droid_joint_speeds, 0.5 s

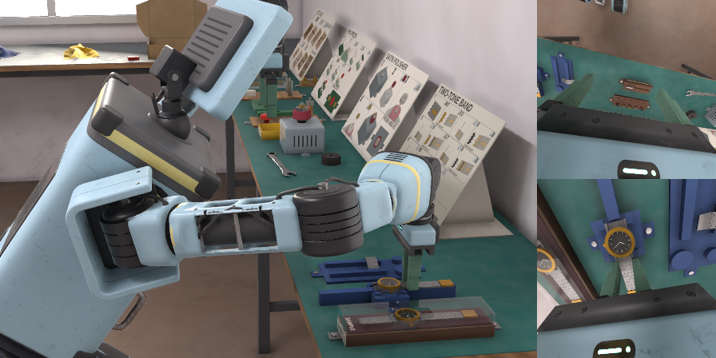R joints 140 33 -101 87 -78 87 -127, 586 -178 39, 0 0 -100, 0 100 0, 21. L joints 163 47 -78 111 131 -115 76, 371 222 287, 0 0 -100, 0 100 0, 110. Torso joints 257. Base. Camera 145 -1510 693, 12 94 -31, 99 -13 0

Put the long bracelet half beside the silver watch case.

[0.00, 0.00, 0.00, 0.01, 0.00, 0.00, 0.01, 1.00, 0.00, 0.00, 0.00, 0.00, 0.00, 0.00, 0.00, 0.00, 0.000, 0.000, 0.000, 0.000]
